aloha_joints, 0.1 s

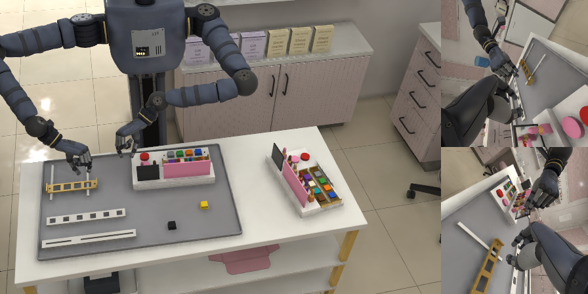R joints 97 78 -126 108 142 -27 -111, 469 -293 87, 44 12 -89, 4 99 16, 10, tips 15 29 125, 15 65 126, 7 43 74, -10 40 66, -22 39 60. L joints 79 17 -101 111 29 -41 20, 455 -135 127, 53 -15 -84, 4 99 -15, 9, tips 15 -30 125, 15 -64 125, 6 -43 74, -10 -40 66, -21 -39 60. Torso joints 754. Base. Camera 1764 -155 1468, -68 19 -71, 22 97 5
[1.374, 0.302, -1.766, 1.943, 0.502, -0.721, 0.344, 0.10, 0.015, -0.030, 0.125, 0.015, -0.064, 0.125, 0.006, -0.043, 0.074, -0.010, -0.040, 0.066, -0.021, -0.039, 0.060, 1.690, 1.370, -2.206, 1.892, 2.480, -0.468, -1.930, 0.10, 0.015, 0.029, 0.125, 0.015, 0.065, 0.126, 0.007, 0.043, 0.074, -0.010, 0.040, 0.066, -0.022, 0.039, 0.060, 0.754, 0.000, 0.000, 0.000]

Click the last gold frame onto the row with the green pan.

[1.338, 0.137, -1.755, 1.779, 0.496, -0.726, 0.344, 0.10, 0.015, -0.029, 0.125, 0.015, -0.065, 0.125, 0.006, -0.043, 0.074, -0.010, -0.040, 0.066, -0.021, -0.039, 0.059, 1.604, 1.399, -2.129, 1.735, 2.600, -0.621, -2.097, 0.09, 0.015, 0.029, 0.125, 0.015, 0.065, 0.126, 0.007, 0.043, 0.074, -0.010, 0.040, 0.065, -0.021, 0.039, 0.060, 0.756, 0.000, 0.000, 0.000]
